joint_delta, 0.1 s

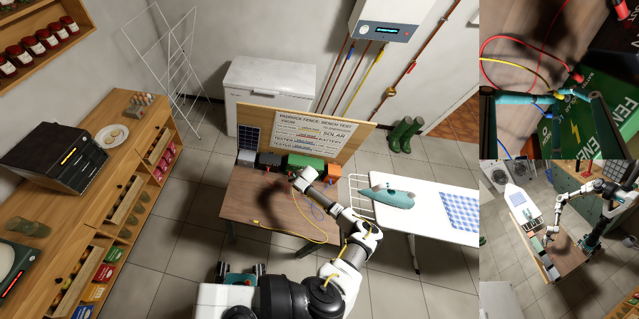R joints 52 49 -78 86 43 -55 57, 699 -351 851, 44 -6 -90, 89 -13 44, 11, tips 0 -13 167, 11 -3 199, -11 -3 199. Torso joints 488. Base. Camera 47 -5 2001, 56 4 -83, 6 -100 0

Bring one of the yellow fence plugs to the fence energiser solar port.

R506490501480507504489501t500500500i477500492m523500493 B500500500
